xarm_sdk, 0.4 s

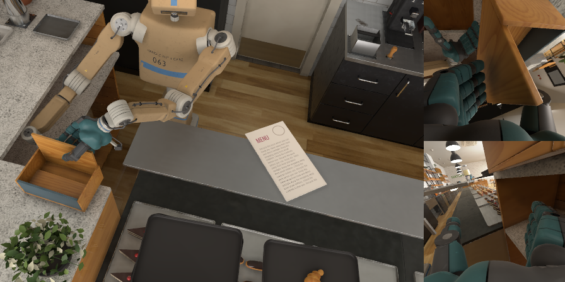R 650 -281 1113, 34 94 -7, 91 -35 -21, 156, tips 0 -96 181, 43 93 184, 14 93 184, -14 93 184, -43 93 184. L 709 -206 1380, 35 -68 -65, 94 22 27, 42, tips 0 35 180, 43 -32 184, 14 -32 184, -14 -32 184, -43 -32 184. Camera 1295 360 2516, -56 -5 -83, -22 97 9
right.set_servo_cartesian([649.7, -280.6, 1113.2, -108.0, -77.1, -2.3])
right.set_gripper_position(850)
right.move_thumb(0.0, -95.8, 180.6)
right.move_index(42.7, 92.9, 183.7)
right.move_middle(14.2, 92.9, 183.7)
right.move_ring(-14.2, 92.9, 183.7)
right.move_little(-42.7, 92.9, 183.7)
left.set_servo_cartesian([709.5, -206.2, 1379.8, 157.1, 45.2, 86.5])
left.set_gripper_position(229)
left.move_thumb(0.0, 35.4, 180.0)
left.move_index(42.7, -32.5, 183.7)
left.move_middle(14.2, -32.5, 183.7)
left.move_ring(-14.2, -32.5, 183.7)
left.move_little(-42.7, -32.5, 183.7)

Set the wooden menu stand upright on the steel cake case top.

right.set_servo_cartesian([649.6, -281.0, 1113.4, -108.3, -77.1, -2.1])
left.set_servo_cartesian([709.3, -206.6, 1380.1, 157.0, 45.3, 86.5])
left.set_gripper_position(168)
left.move_thumb(0.0, 30.0, 180.2)
left.move_index(42.7, -24.8, 183.5)
left.move_middle(14.2, -24.8, 183.5)
left.move_ring(-14.2, -24.8, 183.5)
left.move_little(-42.7, -24.8, 183.5)
